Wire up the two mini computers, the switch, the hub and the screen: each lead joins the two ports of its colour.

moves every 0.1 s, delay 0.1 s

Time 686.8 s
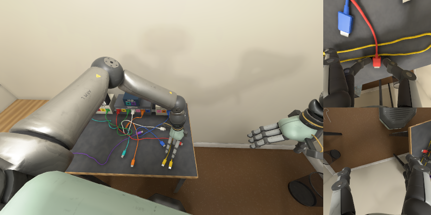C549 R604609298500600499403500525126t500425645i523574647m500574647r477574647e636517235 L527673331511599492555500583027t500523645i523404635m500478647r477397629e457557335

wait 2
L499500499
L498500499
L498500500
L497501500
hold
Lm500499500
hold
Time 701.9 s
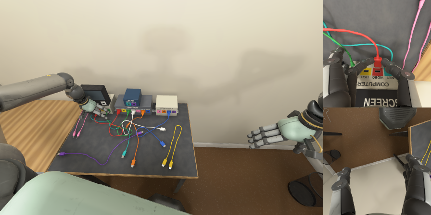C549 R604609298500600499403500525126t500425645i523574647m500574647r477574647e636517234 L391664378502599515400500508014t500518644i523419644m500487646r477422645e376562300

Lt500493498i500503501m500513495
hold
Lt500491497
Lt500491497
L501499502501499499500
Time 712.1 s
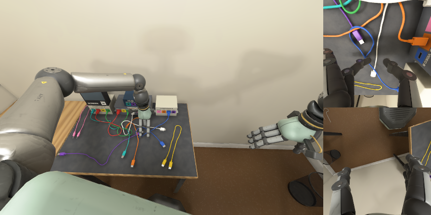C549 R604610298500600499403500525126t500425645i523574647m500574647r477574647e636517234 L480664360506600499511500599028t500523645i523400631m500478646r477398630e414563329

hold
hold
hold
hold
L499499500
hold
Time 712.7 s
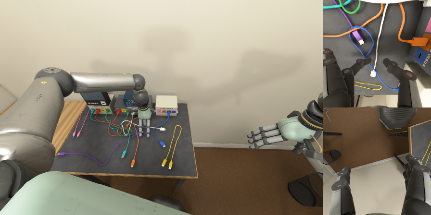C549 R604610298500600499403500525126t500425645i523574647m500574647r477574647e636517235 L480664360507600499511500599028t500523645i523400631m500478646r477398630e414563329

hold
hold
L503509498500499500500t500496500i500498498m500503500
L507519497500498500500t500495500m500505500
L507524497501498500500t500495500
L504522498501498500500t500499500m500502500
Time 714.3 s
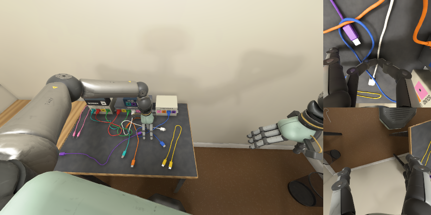C549 R604610298500600499403500525126t500425645i523574647m500574647r477574647e636517235 L483674359507600500508500600000t500510643i523410639m500495643r477410639e418569330

Lt500496499i500502501m500505499r500506504
Lt500496499r500506503
L498500500i500499499r500504502
L494500503500503500500t500495499m500505498r500502501
L489499507500507500500m500506498r500502501
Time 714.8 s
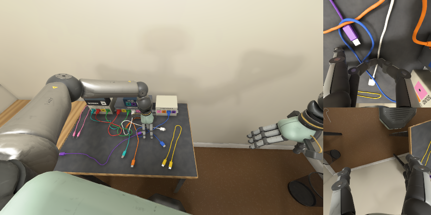C549 R604610298500600499403500525126t500425645i523574647m500574647r477574647e636517235 L482674360507600500508500600000t500509643i523416643m500496644r477419644e418569330

L486499509500508500500t500495499
L485499509500508500500m500507497
L484499508500506500500t500494498
L482500507500504500500m500508497r500501500
L481500506500503500500
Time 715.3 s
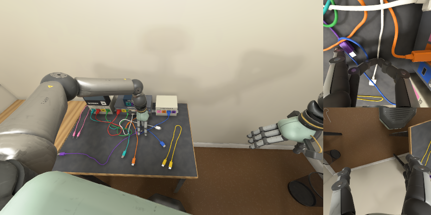C549 R604610298500600499403500525126t500425645i523574647m500574647r477574647e636517235 L475674365507600499521500598000t500508643i523416643m500495644r477420645e415568329

L482499505500503500500r500501500
L488499503t500494498m500509496r500501500
hold
L498500500500500500500
hold
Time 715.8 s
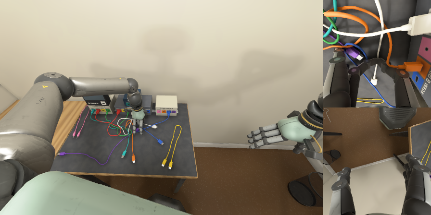C549 R604610298500600499403500525126t500425645i523574647m500574647r477574647e636517235 L469674367506600498525500597000t500508644i523416643m500495645r477422645e412567328

hold
L502495498t500494497
L505489496
L507485496t500495498m500508497
L506484496t500497499i500495497m500504498r500499500
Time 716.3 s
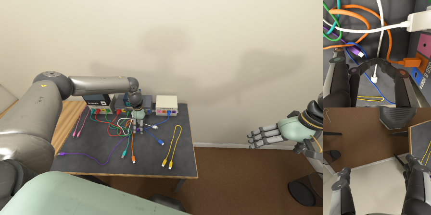C549 R604610298500600499403500525126t500425645i523574647m500574647r477574647e636517234 L470671365506600498525500597000t500508644i523416643m500495645r477422645e412566328

L504484496i500494496m500506498r500497499
L502485496t500495498m500507497r500498499
L500491498t500494498i500497498m500509496r500501500
Lt500493497m500510495
Lm500511495
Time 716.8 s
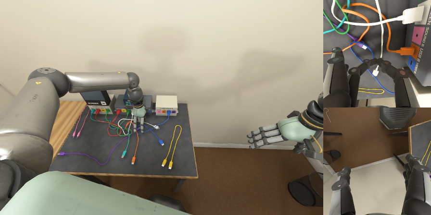C549 R604610298500600499403500525126t500425645i523574647m500574647r477574647e636517235 L472664365506600498525500597000t500508644i523413641m500494646r477421644e411563328

L500499499t500496498i500500499m500507497r500504502
Lt500499499i500497498m500502499r500498499
Li500494496r500493497
Lt500499499i500492494m500502499r500490495
L504500499500501500500t500500499i500493495m500501499r500491495e507496503
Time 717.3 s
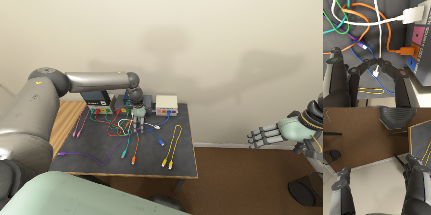C549 R604610298500600499403500525126t500425645i523574647m500574647r477574647e636517235 L472664364506600498525500597000t500508644i523411640m500494646r477419643e411563328

L513501498500503500500t500504500i500492494m500496500r500489493e514498506
L521501498500505500500t500508501m500491501r500488492
L524503497500507500500t500509501i500489491m500490501r500489492
L524506496500507500500i500493494m500493501r500492494
L520512494500507500500t500503500i500496496m500497500r500494495
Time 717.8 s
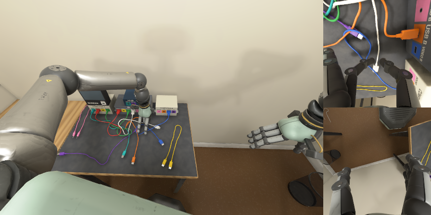C549 R604609298500600499403500525126t500425645i523574647m500574647r477574647e636517234 L481666364506600497533500594013t500516645i523400632m500486646r477403633e418562331

L516516494501506500500i500498498
L511517495501503500500r500497498
L507513496
L502506497
hold
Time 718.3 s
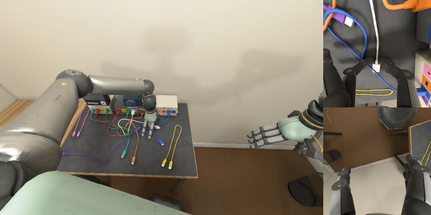C549 R604609298500600499403500525126t500425645i523574647m500574647r477574647e636517234 L489673361506600497539500592016t500517645i523398629m500484646r477397629e426567332

L499500499
hold
L499501499t500497500m500503500
L499504500t500496500m500504500
L499505500
Lt500496501m500504501
Lm500504501
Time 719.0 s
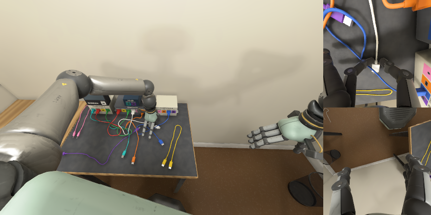C549 R604609298500600499403500525126t500425645i523574647m500574647r477574647e636517235 L489674362506600498539499592011t500515644i523397629m500486646r477397629e426567333

Lt500496500m500504500
L498505497t500495500m500505500
L498503497t500494500m500505500
L495501497m500505500
L492499499t500494500m500505500
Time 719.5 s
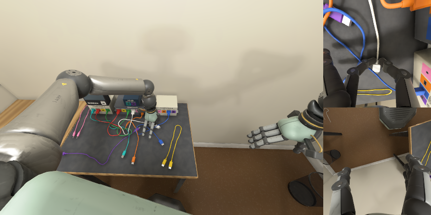C549 R604609298500600499403500525126t500425645i523574647m500574647r477574647e636517235 L489673362506600499539499592003t500512645i523397629m500492647r477397629e426567332

L488498502499500500500t500494500m500506500
L484496504t500493499m500507499
L483493506t500496498m500504498
L484489506t500491496i500502501m500512495r500501501
L488485504t500487494i500506505m500518491r500504504
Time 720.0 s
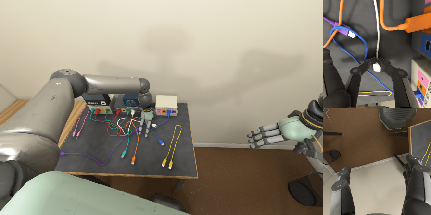C549 R604609298500600499403500525126t500425645i523574647m500574647r477574647e636517234 L483672364506600497539500592000t500509647i523397629m500493649r477397629e422566331

L492481502t500485493i500506505m500521489r500508506
L495484501i500506505r500507506
Li500506505r500506505
L499498499i500507505r500507505
Li500507504
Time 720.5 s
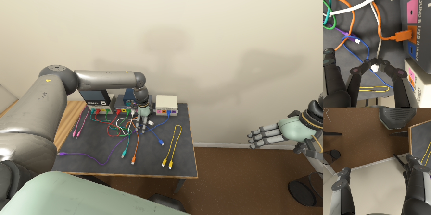C549 R604609298500600499403500525126t500425645i523574647m500574647r477574647e636517234 L479665366506600497539500592000t500507646i523405635m500495648r477405635e418562331

Li500507504
Li500507504r500505503
Li500507504r500505503
Li500507504r500505503
L499495498499502500500i500506503r500504502
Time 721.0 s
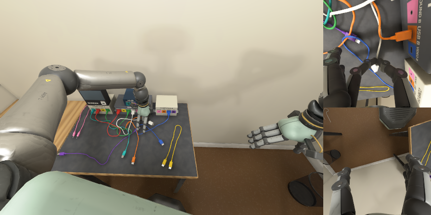C549 R604609298500600499403500525126t500425645i523574647m500574647r477574647e636517234 L479665365506600497539500592000t500507646i523416642m500495648r477413641e418562331

L497484495497507501500i500505502
L493475491495513503500r500502501
L489471485494518504500r500503501e505473503
L484473478492523505500e509466502
L478481473491526507500e512467502
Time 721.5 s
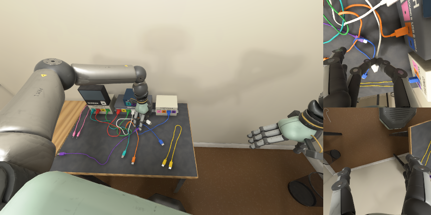C549 R604609298500600499403500525126t500425645i523574647m500574647r477574647e636517234 L476656362502600490555507583000t500507646i523423645m500495648r477418644e418555331

L475490470492527509500r500503501e510478501
L475495469493528510500e514484502
L475498470493527511500e517482502
L475500471494528511500e520486503
L474504470495528512500e517494503
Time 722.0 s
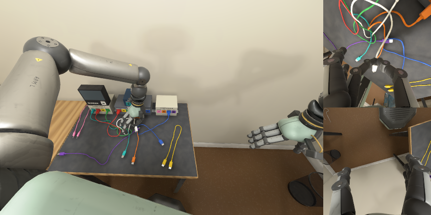C549 R604609298500600499403500525126t500425645i523574647m500574647r477574647e636517234 L463650346477596482586529543000t500507646i523423645m500495648r477422645e423541331

L474508470497528512500e520495503
L472512472499527512500e525494503
L472514474500525511500e525502504
L474521475500523510500
L479528481501519509500
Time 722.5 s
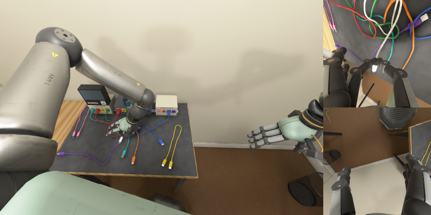C549 R604609298500600499403500525126t500425645i523574647m500574647r477574647e636517235 L447655331450587497587550494000t500507646i523423645m500495648r477422645e434538333

L483532486502514506500
L489531491501507503500e510533503
L495525496e501526502
L498513498
hold
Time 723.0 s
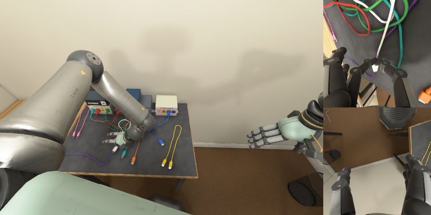C549 R604610298500600499403500525126t500425645i523574647m500574647r477574647e636517235 L440671325443581509578558477000t500507646i523423645m500495648r477422645e441554335

L499499499
hold
hold
hold
hold
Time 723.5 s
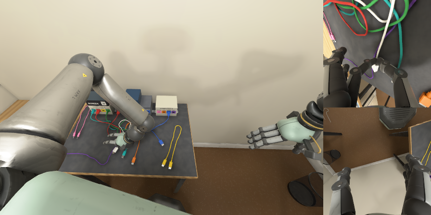C549 R604610298500600499403500525126t500425645i523574647m500574647r477574647e636517235 L440672325443582509579557477000t500507646i523423645m500495648r477422645e441555335

L498499500t500493496i500494497m500513493r500494498
L497498500t500505498i500486493m500497497r500484491
L497497500t500515499i500481489m500486499r500486492
L497497500t500516500m500483500r500487491
L497497499t500514500i500487490r500488491
L499493499t500507500m500493500r500490492
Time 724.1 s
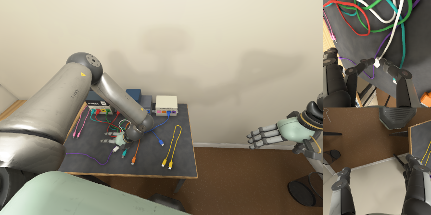C549 R604610298500600499403500525126t500425645i523574647m500574647r477574647e636517235 L439672325443582509579557477015t500517645i523406636m500485646r477408637e440554335

L502488499m500498500
L503483498500499499500
L505480499499497497500
L519474503498492493500
L536471507498486489500
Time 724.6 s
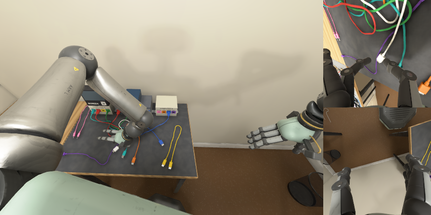C549 R604610298500600499403500525126t500425645i523574647m500574647r477574647e636517235 L440664325445583508580556479028t500524645i523398629m500478647r477398629e437548335

L549478509498483486500
L556487511498481485500
L558493511499480484500
L558495510501479482500e498501499
L558496510502479482500
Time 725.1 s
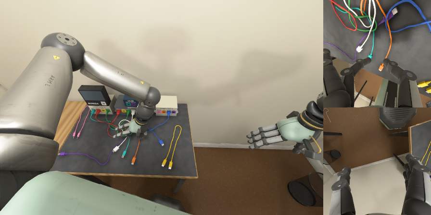C549 R604610298500600499403500525126t500425645i523574647m500574647r477574647e636517235 L467655330467594491594533506028t500524645i523398629m500478647r477398629e433541334

L555500510503480484500
L549515508504482486500
L539530506505485488500
L524537504504490491500
L511537502502495495500
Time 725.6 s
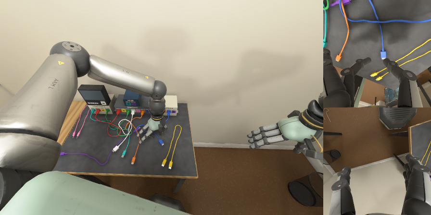C549 R604609298500600499403500525126t500425645i523574647m500574647r477574647e636517235 L497659335499600490591505541028t500524645i523398629m500478647r477398629e435548335

L501522500501498498500
L499507498
hold
hold
hold
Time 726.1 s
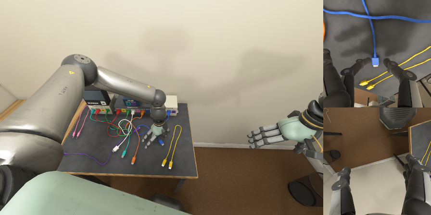C549 R604609298500600499403500525126t500425645i523574647m500574647r477574647e636517234 L500669336504600492589500546028t500524645i523398629m500478647r477398629e436555335

hold
L498500500
hold
hold
hold
L499500495500502500500
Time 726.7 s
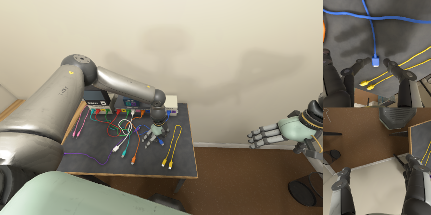C549 R604609298500600499403500525126t500425645i523574647m500574647r477574647e636517234 L500670336504600492589500545028t500524645i523398629m500478647r477398629e436555335

L498501493500503500500
L498504494
L499506498500501500500
L499508499
L499507500
